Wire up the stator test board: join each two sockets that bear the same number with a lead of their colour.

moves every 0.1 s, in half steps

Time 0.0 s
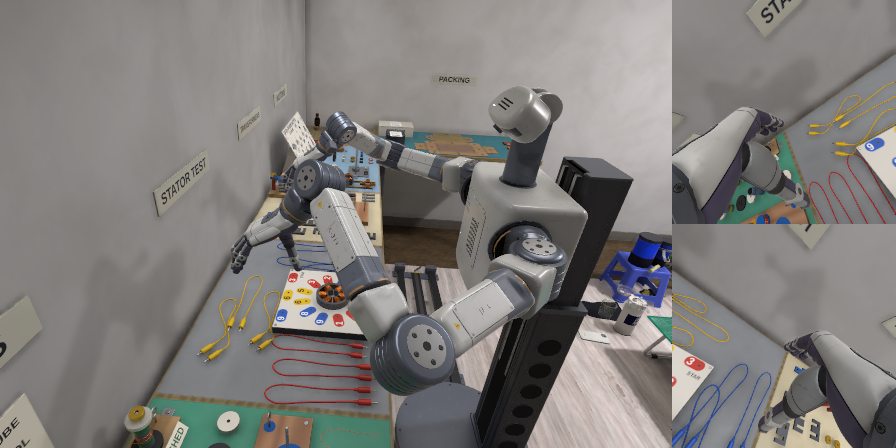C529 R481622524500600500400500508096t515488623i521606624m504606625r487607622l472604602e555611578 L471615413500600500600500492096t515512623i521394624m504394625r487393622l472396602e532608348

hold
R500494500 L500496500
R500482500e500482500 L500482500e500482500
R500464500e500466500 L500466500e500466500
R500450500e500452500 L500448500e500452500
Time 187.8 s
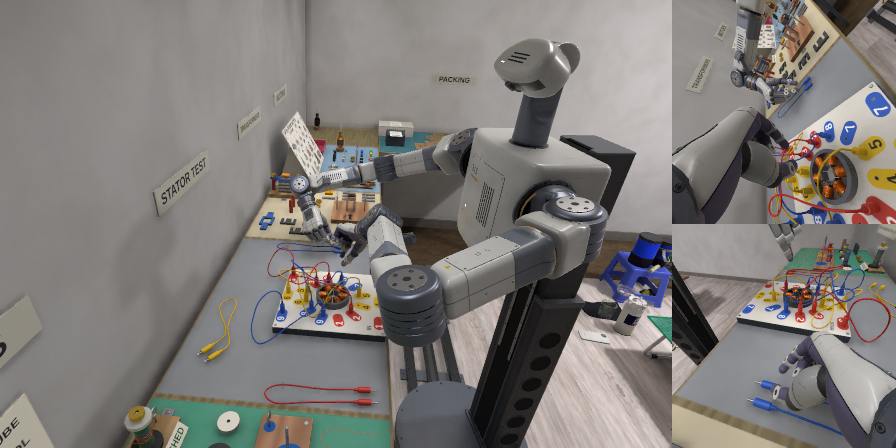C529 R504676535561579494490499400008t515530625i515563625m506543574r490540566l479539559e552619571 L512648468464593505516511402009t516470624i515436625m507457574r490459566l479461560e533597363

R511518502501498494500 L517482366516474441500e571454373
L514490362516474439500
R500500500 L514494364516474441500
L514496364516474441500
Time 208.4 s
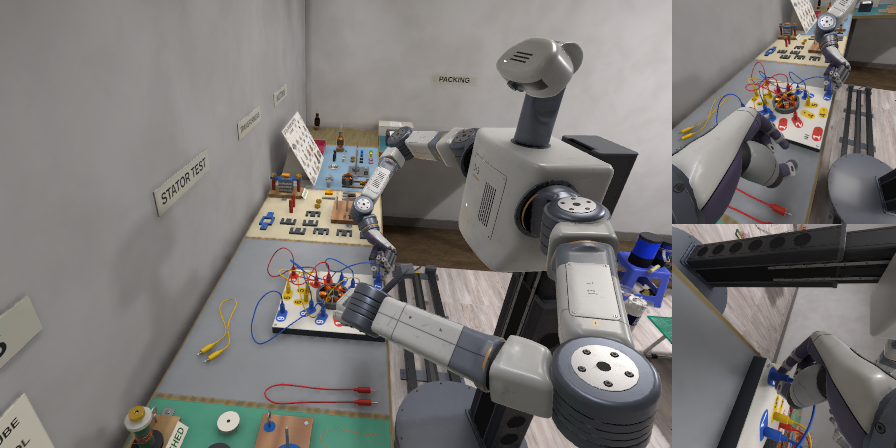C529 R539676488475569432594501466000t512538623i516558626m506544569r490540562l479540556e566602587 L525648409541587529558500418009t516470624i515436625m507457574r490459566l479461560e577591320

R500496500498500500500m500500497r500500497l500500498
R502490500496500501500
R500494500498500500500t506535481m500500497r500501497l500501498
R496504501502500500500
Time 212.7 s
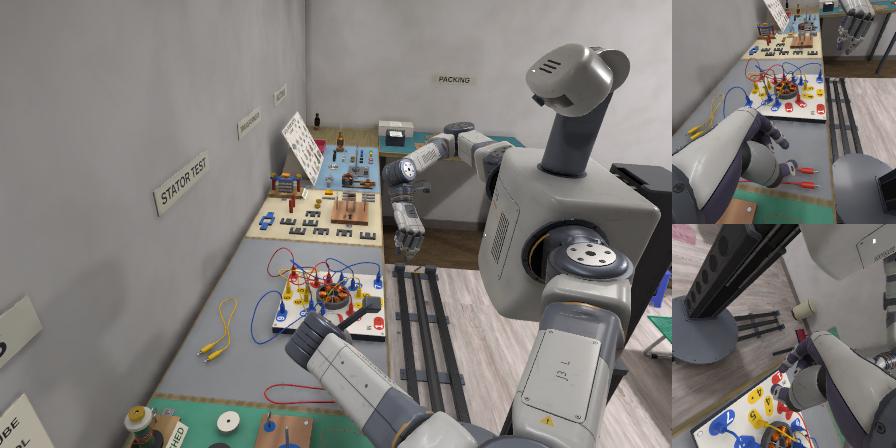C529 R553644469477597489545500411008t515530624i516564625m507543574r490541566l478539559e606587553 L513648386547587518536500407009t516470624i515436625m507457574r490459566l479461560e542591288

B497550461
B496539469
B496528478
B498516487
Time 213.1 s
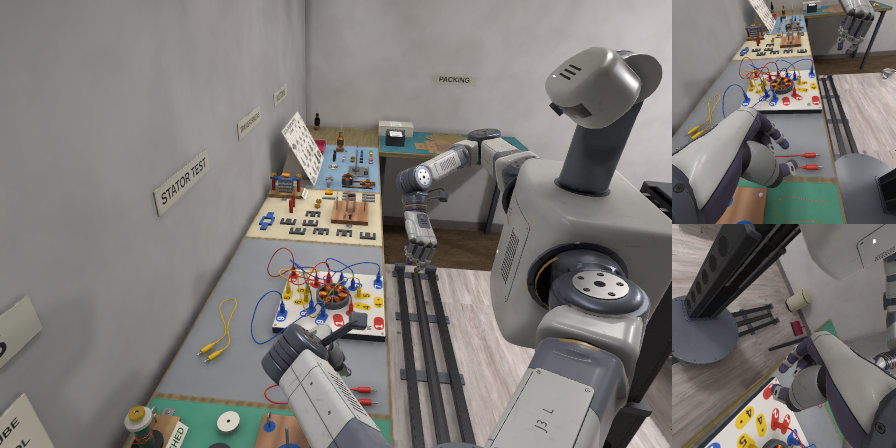C529 R557644458476597491536501407008t515530624i516564625m507543574r490541566l478539559e619587536 L509648379548587514527500404009t516470624i515436625m507457574r490459566l479461560e529591279

hold
hold
hold
hold
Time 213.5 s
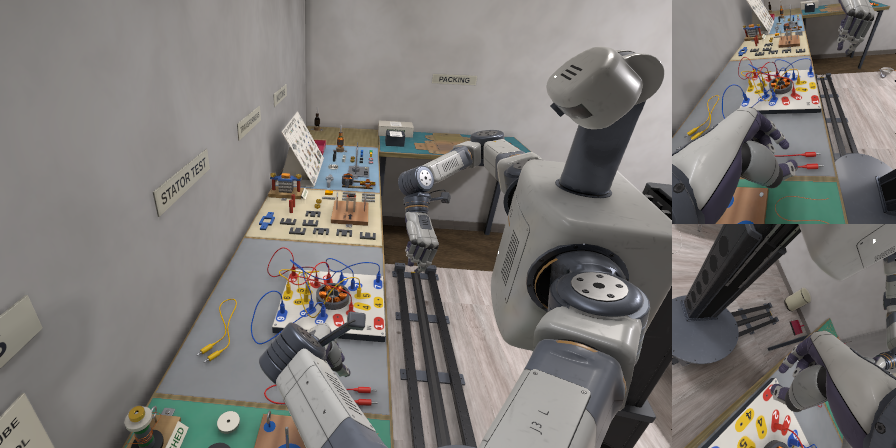C529 R558644458476597491535500406008t515530624i516564625m507543574r490541566l478539559e620587534 L509648379548587513527500404009t516470624i515436625m507457574r490459566l479461560e528591278

hold
hold
hold
hold
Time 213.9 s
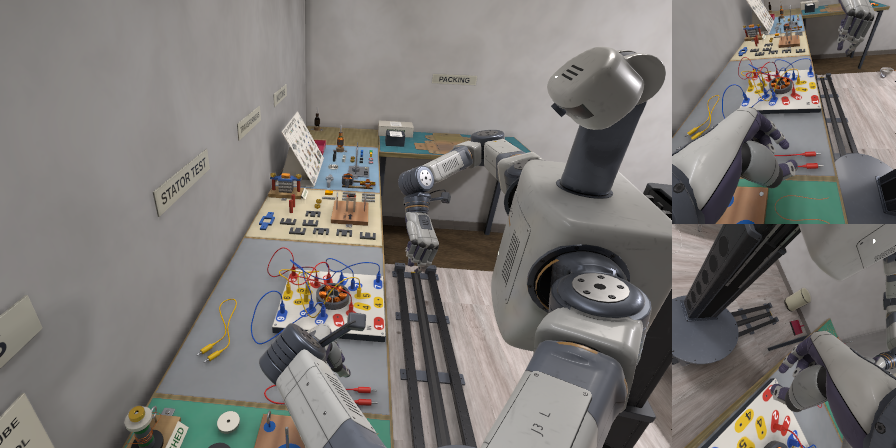C529 R558644457476597491535500406008t515530624i516564625m507543574r490541566l478539559e619587534 L509648379548587513527500404009t516470624i515436625m507457574r490459566l479461560e528591278

hold
hold
hold
R482510475502504489500 L472498512500512500500
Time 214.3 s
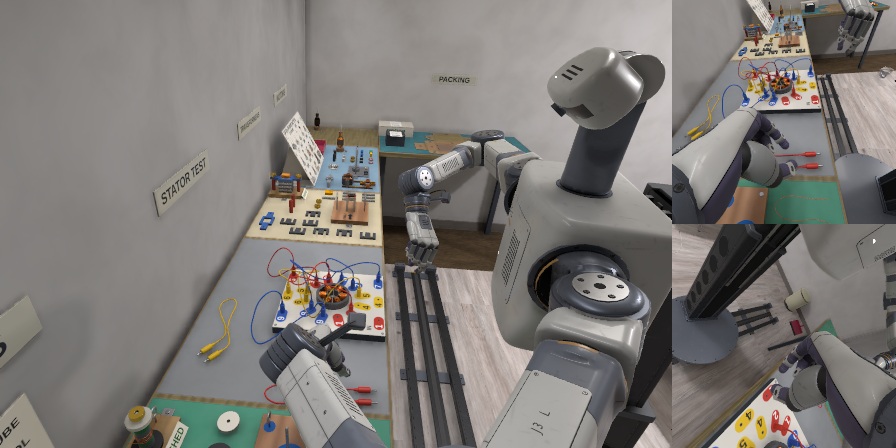C529 R558644457476597491535500406008t515530624i516564625m507543574r490541566l478539559e619587534 L509648379548587513527500404009t516470624i515436625m507457574r490459566l479461560e528591278

R462522447503508477500 L440494525500528500500
R438534419505514464500 L402490541500542500500
R423542406508518460500 L384492549500550500500e406510628
R423544398507518458500e319550438 L384492551500552500500
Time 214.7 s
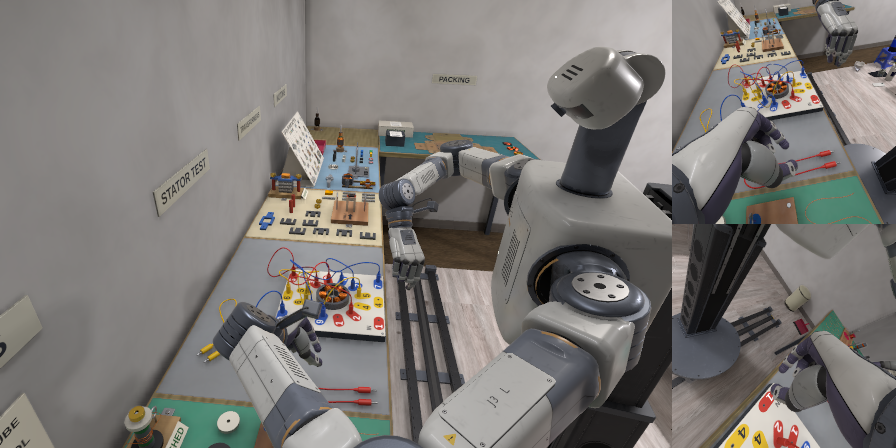C529 R551649446492600495529497404008t515530624i516564625m507543574r490541566l478539559e592597531 L497647384550587503507500400009t516470624i515436625m507457574r490459566l479461560e514594294

R427542395507518458500e337542424 L393492547500548500500
R427542397507518456500e354540410 L414502539500536500500
R424546393507518456500e367544395 L433514531500524502500
R420550390507520454500e381546384 L459518517
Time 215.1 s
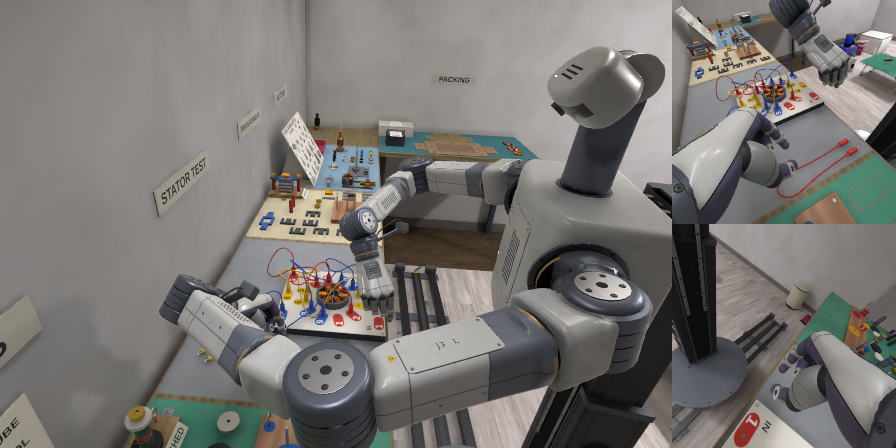C529 R537658427522598499516496401008t515530624i516564625m507543574r490541566l478539559e562605514 L477646392549586489478501403009t516470624i515436625m507457574r490459566l479461560e503595322

R421552388507520454500e398546374 L478510505
R428558393507520456500 L495502497498500500500
R440562398508518460500
R456562419506514468500
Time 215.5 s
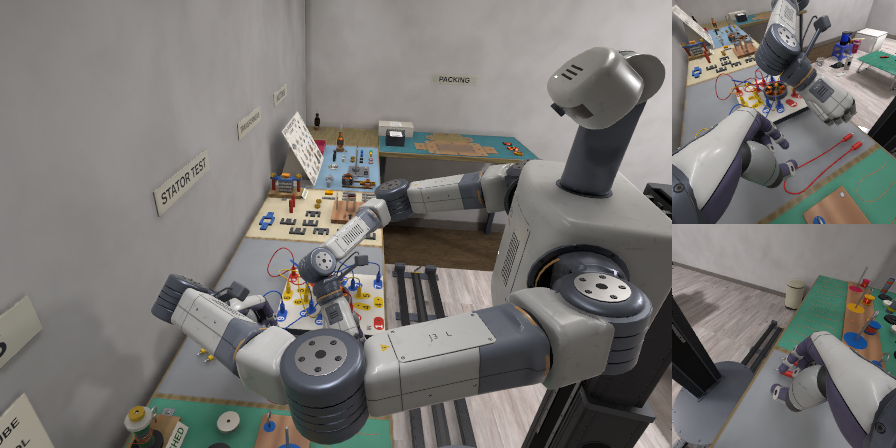C529 R522669403554584499501499400008t515530624i516564625m507543574r490541566l478539559e545615488 L474648393549586487474500403009t516470624i515436625m507457574r490459566l479461560e502595326

R471554439504508481500
R484536464500504492500
R495516485
hold
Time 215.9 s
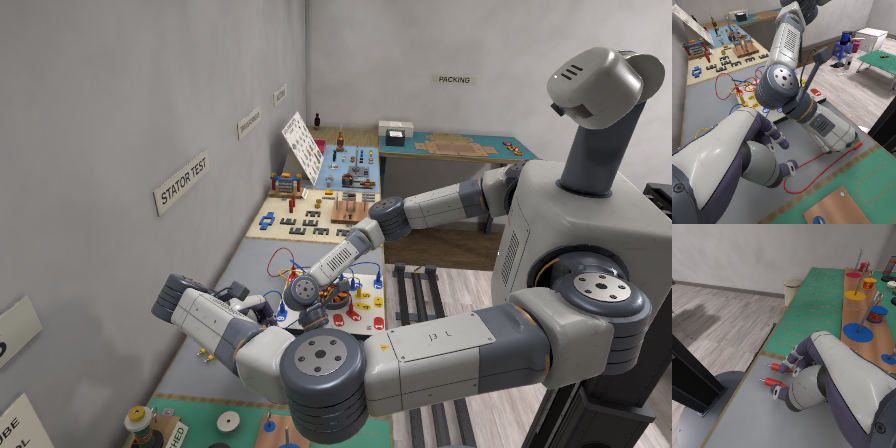C529 R518677394562578498497500400008t515530624i516564625m507543574r490541566l478539559e542620475 L473648393548586487474500403009t516470624i515436625m507457574r490459566l479461560e502595326

hold
hold
hold
hold
hold
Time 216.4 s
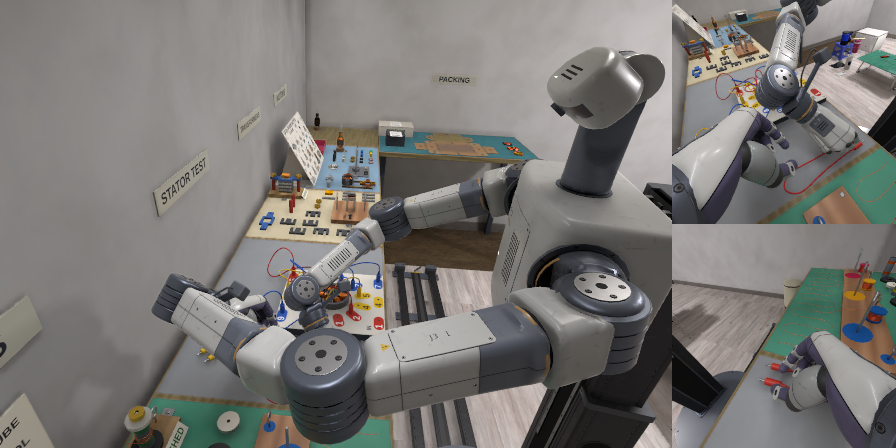C529 R518677394561579498497500400008t515530624i516564625m507543574r490541566l478539559e542620476 L473648393548587487475500403009t516470624i515436625m507457574r490459566l479461560e502595326

R500498502
hold
hold
hold
R512518499
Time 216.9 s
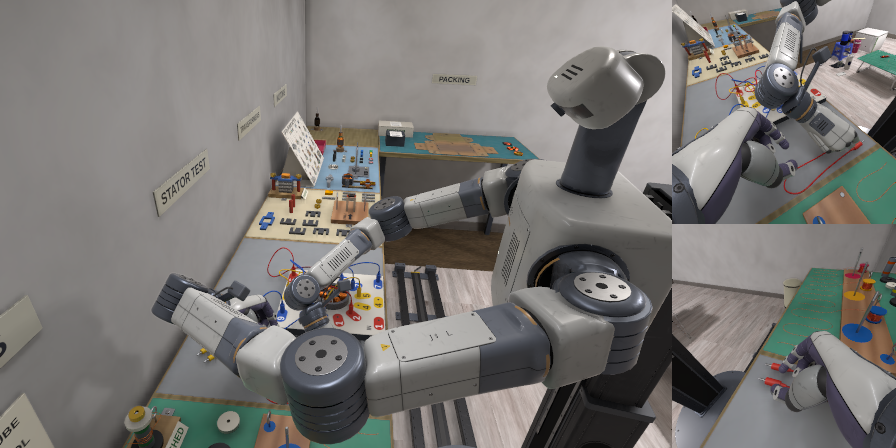C529 R518676395561579498497500400008t515530624i516564625m507543574r490541566l478539559e542620476 L473648393548587487475500403009t516470624i515436625m507457574r490459566l479461560e502595326

R522534499e507512505
R524540499
R512530499t500504500i500495500
R505520497
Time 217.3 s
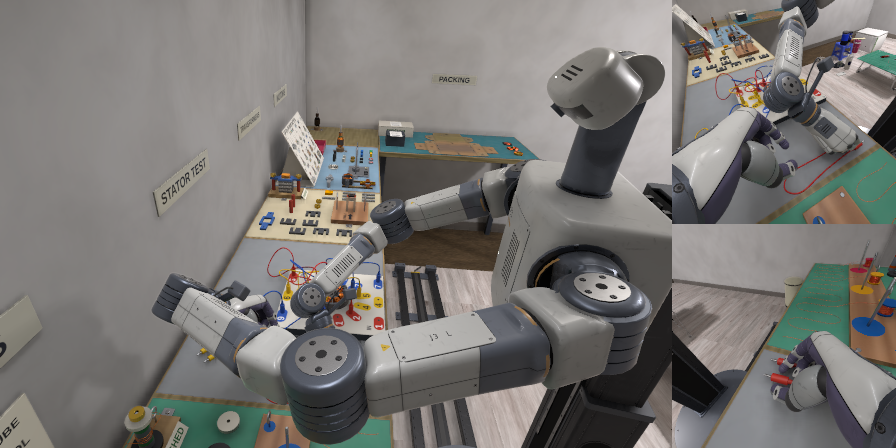C529 R522683394562579498497500400007t515531624i516563626m507543574r490541566l478539559e543623477 L474648393548587487475500403009t516470624i515436625m507457574r490459566l479461560e502595326

R501512494t500504500i500495500
Rt499504500i500494500
Rt499504500i501495500
Rt499503499i501498499
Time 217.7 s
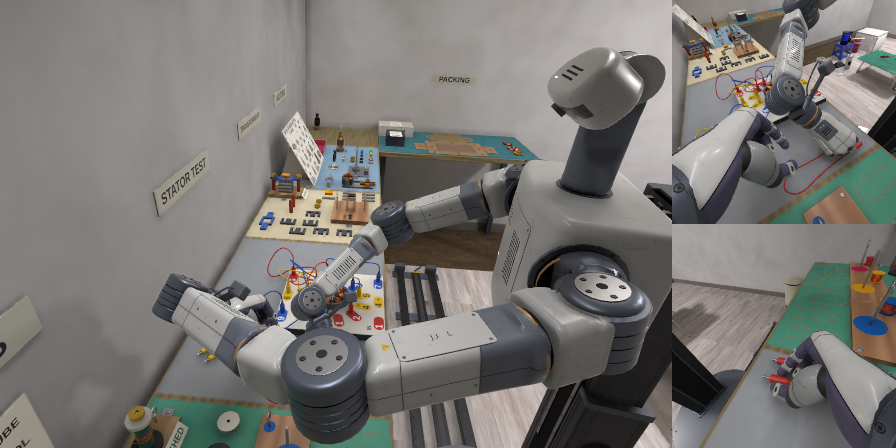C529 R522684394561579498497500400002t517533625i516557626m507543574r490541566l478539559e543623476 L474648393548587487475500403009t516470624i515436625m507457574r490459566l479461560e502595326

Rt499509497i501492497m500500498r500500499l501500499
Rt500516494i502486494m500500497r500500497l501500497
R500494502t500518494i503484494m500500497
R501476506503502504500t500518494m500500497r500500497
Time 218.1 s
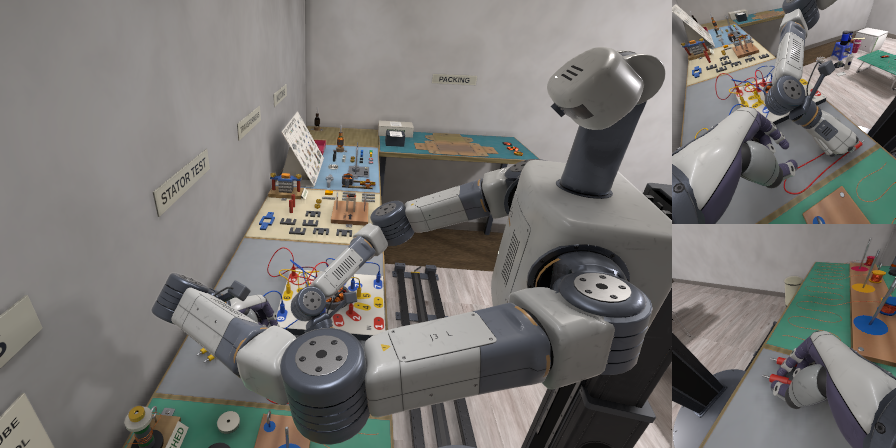C529 R522684394561579498497500400000t517534624i516556625m507544572r490541564l479540557e543623476 L474648393548587487475500403009t516470624i515436625m507457574r490459566l479461560e502595326

R500450508506504511500t500514496i502486495m500500497r500500497l500500498
R502428508511510524500t501508498i500491497m500500497l500500498
R497408507518516535500t501506498i499492497m500500497r500500497l500501498e489412562
R486390503522520544500m500500497r500500497l500501498e483384557
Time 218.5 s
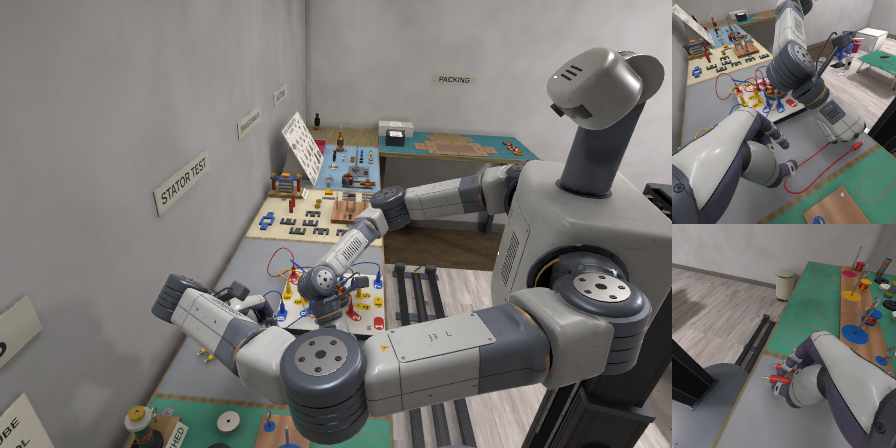C529 R522672395550587501490506401001t516534624i516557626m507544568r490540560l479540554e542613485 L473648393549586487475500403009t516470624i515436625m507457574r490459566l479461560e502595326

R475382507523522550500t501509497i501491497m500500497l500501498e483368545
R470386521523522552500t502512496i502490496m500500497r500501498l500501498
R467402546525522552500t502514496i502488496l500501498
R462424573526522554500t502515495i502486495m500501498r499501498
